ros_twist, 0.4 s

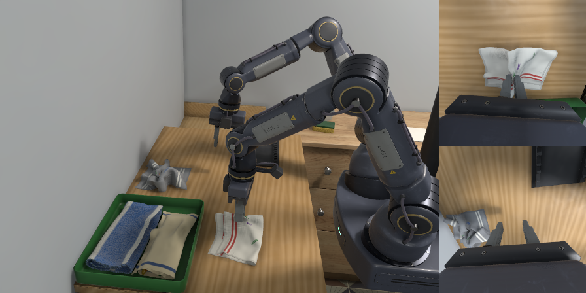R 539 -185 114, 9 0 -100, -100 1 -9, 42. L 458 129 64, 0 0 -100, 12 99 0, 7. Base. Camera 418 987 706, 10 -88 -46, -99 -13 2

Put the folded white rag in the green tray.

right_twist: {linear: {x: 0.149, y: -0.008, z: -0.047}, angular: {x: 0.01, y: -0.06, z: 0.00}}
right_gripper: {position: 0.042}
left_twist: {linear: {x: 0.000, y: 0.000, z: 0.000}, angular: {x: 0.00, y: 0.00, z: 0.00}}
left_gripper: {position: 0.005}
cmd_vel: {linear: {x: 0.000, y: 0.000}, angular: {z: 0.000}}
